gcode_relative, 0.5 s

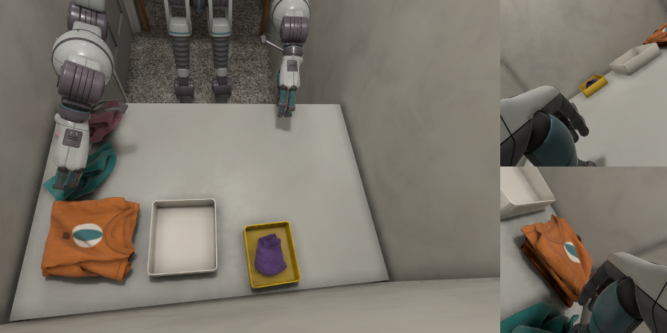R 695 -391 104, 8 -48 -88, 99 -4 12, 30, tips 22 33 153, 30 83 154, 6 84 155. L 488 250 74, 37 -4 -93, -92 10 -37, 42, tips 21 -27 153, 30 -89 155, 6 -89 155. Base. Camera 1035 -42 822, -40 18 -90, 14 98 13

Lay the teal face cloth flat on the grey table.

T1 G91 G1 X7.0 Y-7.1 Z-4.1 A-0.6 B0.6 C2.4 S30.7
T1 M100 (middle) 0.0 0.1 -1.1
T2 G91 G1 X0.0 Y0.0 Z0.0 A0.0 B0.0 C0.0 S41.6
